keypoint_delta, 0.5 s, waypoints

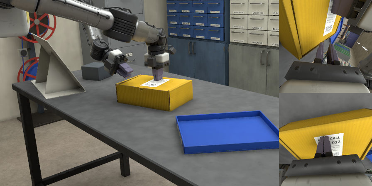R 52 388 1538, 1 100 2, 81 0 -59, 0. L -75 355 1512, 68 53 -51, 42 -85 -31, 14. Base. Camera 484, -2 28 96, 100 7 0

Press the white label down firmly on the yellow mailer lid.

R492492489469500523533500476 L452426535518467488484535513 B500500500
